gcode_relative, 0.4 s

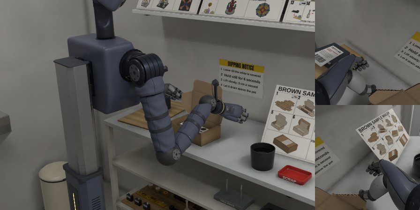R 570 -215 144, 65 50 -57, 58 -81 -6, 60, tips 16 10 124, 21 85 125, 4 85 125, -13 85 121, -27 83 111. L 565 141 143, 66 -49 -57, -56 -83 7, 60, tips 15 -10 124, 21 -84 126, 4 -85 125, -13 -86 121, -27 -87 109. Base. Camera -806 -1396 878, 58 73 -36, 77 -63 -4

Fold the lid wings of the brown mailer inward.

T1 G91 G1 X-11.2 Y8.2 Z2.2 A-0.2 B2.0 C-3.5 S62.0
T1 M100 (thumb) -0.5 -0.7 1.0
T1 M100 (little) -0.6 2.6 -0.2
T2 G91 G1 X-15.0 Y-6.8 Z2.6 A0.7 B1.9 C4.7 S61.4
